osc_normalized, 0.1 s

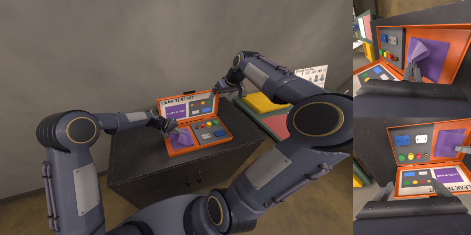R 489 -394 283, 34 0 -94, -1 100 0, 104. L 477 -161 83, 1 -66 -75, -1 75 -67, 3. Base. Camera 51 -24 651, 68 -20 -70, -28 -96 0

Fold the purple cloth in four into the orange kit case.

[-0.001, -0.002, 0.000, 0.000, 0.000, 0.000, -0.88, -0.003, 0.064, -0.061, 0.000, 0.000, 0.000, 0.94, 0.000, 0.000, 0.000]
